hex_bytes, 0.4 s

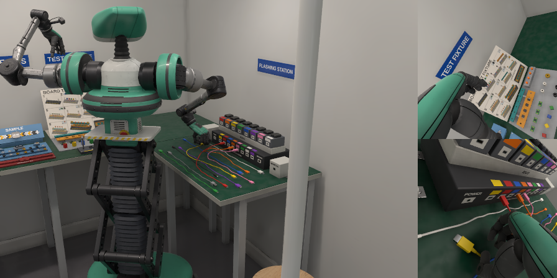R -38 754 2102, 0 100 0, 93 0 -37, 10, tips 17 29 106, 18 64 108, 6 43 74, -10 40 66, -22 39 60. L -784 253 2118, 0 100 0, -12 0 -99, 96, tips 15 12 123, 21 -106 124, 4 -106 125, -13 -107 122, -28 -104 102. Base. Camera 763, 0 32 95, 100 0 0

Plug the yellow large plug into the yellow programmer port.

7E28337857FF8024DAE49800800800800800800800800800800800800800800800800800800800800800000800800800800800800800800800800800800800800800800800800
